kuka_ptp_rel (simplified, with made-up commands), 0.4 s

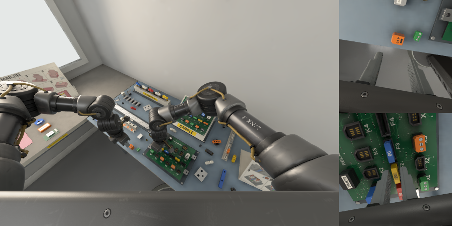R joints 77 -11 -116 87 -66 -11 -47, 386 50 59, 0 0 -100, -83 56 0, 18. L joints 82 40 -111 122 -70 -18 132, 394 261 118, 0 0 -100, -61 -79 0, 45. Torso joints 900. Base. Head 0 52. Camera 125 0 739, 62 0 -79, 0 -100 0

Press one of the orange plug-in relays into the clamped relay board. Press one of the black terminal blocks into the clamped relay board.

R: PTP_REL {A1 2.94, A2 1.37, A3 2.97, A4 5.05, A5 -3.06, A6 0.85, A7 5.85}
L: PTP_REL {A1 0.03, A2 -0.08, A3 -0.01, A4 0.12, A5 -0.07, A6 -0.04, A7 0.20}
